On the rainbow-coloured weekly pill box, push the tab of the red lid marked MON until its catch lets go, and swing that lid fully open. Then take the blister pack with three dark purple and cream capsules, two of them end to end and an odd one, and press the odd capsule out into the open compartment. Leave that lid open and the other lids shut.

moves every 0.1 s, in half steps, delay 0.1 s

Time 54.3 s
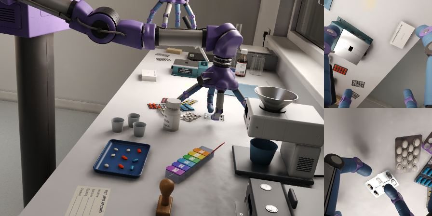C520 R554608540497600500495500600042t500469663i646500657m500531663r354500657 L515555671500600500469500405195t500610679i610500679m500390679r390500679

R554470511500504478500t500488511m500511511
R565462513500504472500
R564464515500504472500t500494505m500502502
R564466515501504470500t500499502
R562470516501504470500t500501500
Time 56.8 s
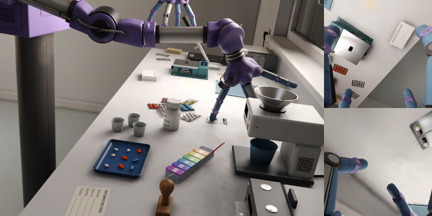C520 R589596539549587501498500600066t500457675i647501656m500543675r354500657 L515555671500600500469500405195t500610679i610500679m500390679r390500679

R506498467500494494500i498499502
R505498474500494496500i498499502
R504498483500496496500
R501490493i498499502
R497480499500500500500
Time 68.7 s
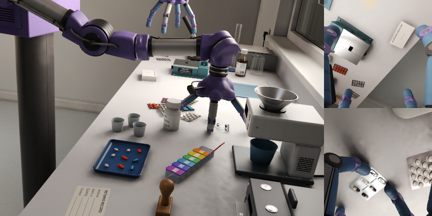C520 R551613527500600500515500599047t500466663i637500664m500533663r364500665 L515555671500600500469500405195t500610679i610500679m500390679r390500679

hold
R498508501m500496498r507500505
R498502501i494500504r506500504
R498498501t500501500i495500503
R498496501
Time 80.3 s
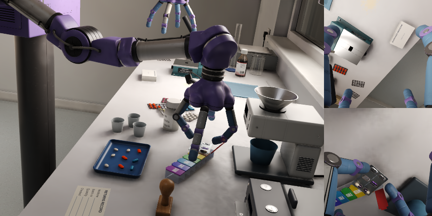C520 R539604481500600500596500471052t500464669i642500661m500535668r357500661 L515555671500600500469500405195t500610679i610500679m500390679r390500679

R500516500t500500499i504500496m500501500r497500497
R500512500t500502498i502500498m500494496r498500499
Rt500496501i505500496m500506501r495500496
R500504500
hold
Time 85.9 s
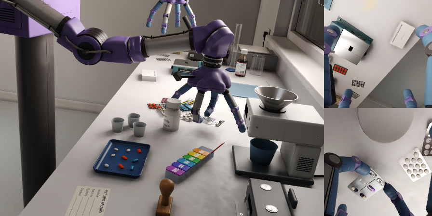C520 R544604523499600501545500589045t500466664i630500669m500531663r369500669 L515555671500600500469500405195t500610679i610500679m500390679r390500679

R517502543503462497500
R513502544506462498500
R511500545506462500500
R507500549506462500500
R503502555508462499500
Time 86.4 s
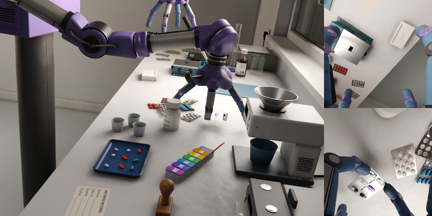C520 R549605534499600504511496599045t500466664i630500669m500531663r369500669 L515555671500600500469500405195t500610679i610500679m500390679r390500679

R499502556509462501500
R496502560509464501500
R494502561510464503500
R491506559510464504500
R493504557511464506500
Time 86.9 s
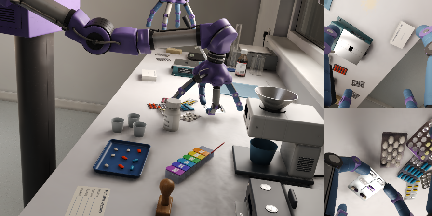C520 R548605550495599511476488596045t500466664i630500669m500531663r369500669 L515555671500600500469500405195t500610679i610500679m500390679r390500679

R492504555509464507500
R493502548507468508500
R493506537505474507500
R497512519503486503500
R499520507
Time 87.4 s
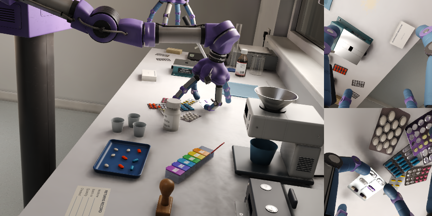C520 R546606563485598515450479584045t500466664i630500669m500531663r369500669 L515555671500600500469500405195t500610679i610500679m500390679r390500679

R500520500
R500518500
R502510499500500500500
hold
hold
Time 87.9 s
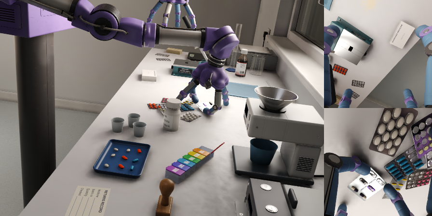C520 R546610564485598516448478582045t500466664i630500669m500531663r369501669 L515555671500600500469500405195t500610679i610500679m500390679r390500679

hold
hold
R497500499t500500501i502500499m500499501r498499498
R497498499t500493508i508500495m500508508r495499497
R498496501t500484513i513500491m500520514r488499491
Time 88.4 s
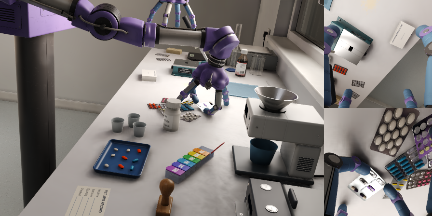C520 R546610564485598516448478582045t500466664i631500669m500531663r369501669 L515555671500600500469500405195t500610679i610500679m500390679r390500679

R498492501t500481513i512500491m500521513r487500490
R497494499t500481509i508500493m500517508
R497496497t500481506
R497494497t500482504r498500498
R497490499t500488502
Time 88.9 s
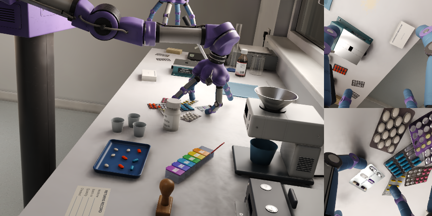C520 R546607564485598515448479583080t500454675i645500658m500554678r355500658 L515555671500600500469500405195t500610679i610500679m500390679r390500679

R498482501t500493500
R499472498
R500454494500502500500t500501501
R502442488499502498500t500502502
R503438486499502498500t500502502
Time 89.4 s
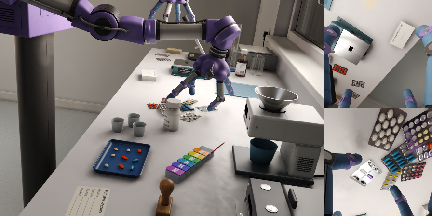C520 R546601563485598515448479583092t500443676i646500657m500555678r354500657 L515555671500600500469500405195t500610679i610500679m500390679r390500679

R502438484499502498500
R502438484499504498500t500501501
R502438484497504499500
R502438484497502499500
R503444486499502498500
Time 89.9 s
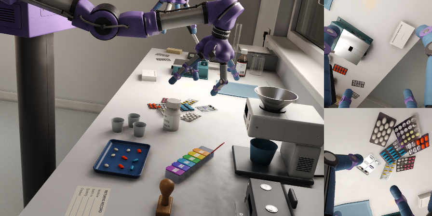C520 R547584559488598515450481585090t500445679i646500657m500555678r354500657 L515555671500600500469500405195t500610679i610500679m500390679r390500679

R503464490499502498500
hold
hold
hold
hold
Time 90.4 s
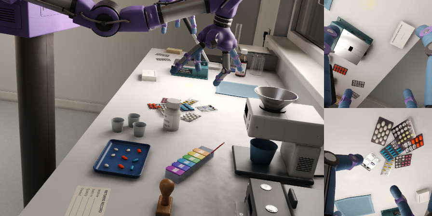C520 R547576557489598514451483585090t500445679i646500657m500555678r354500657 L515555671500600500469500405195t500610679i610500679m500390679r390500679

hold
hold
hold
hold
hold
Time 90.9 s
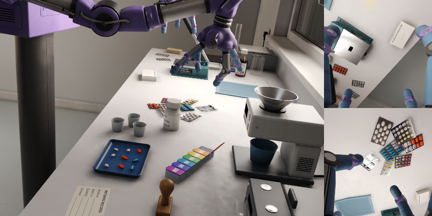C520 R547576557489598514451483585090t500445679i646500657m500555678r354500657 L515555671500600500469500405195t500610679i610500679m500390679r390500679

done
